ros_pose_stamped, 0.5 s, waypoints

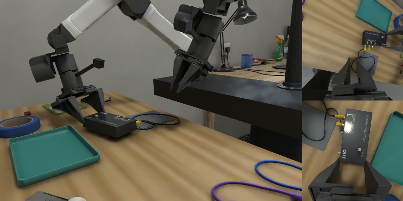R 474 -284 32, -9 37 -92, 95 30 3, 69. L 321 -100 120, 46 -13 -88, 38 -87 32, 16. Camera 686 341 243, -53 -81 -26, -83 56 -4
right_pose: {position: {x: 0.4739, y: -0.2843, z: 0.0316}, orientation: {x: -0.576, y: -0.794, z: -0.128, w: 0.149}}
right_gripper: {position: 0.0695}
left_pose: {position: {x: 0.3212, y: -0.1003, z: 0.1199}, orientation: {x: 0.942, y: 0.230, z: 0.213, w: 0.119}}
left_gripper: {position: 0.0156}

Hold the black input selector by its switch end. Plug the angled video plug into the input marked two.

right_pose: {position: {x: 0.4731, y: -0.2868, z: 0.0258}, orientation: {x: -0.598, y: -0.778, z: -0.115, w: 0.153}}
right_gripper: {position: 0.0594}
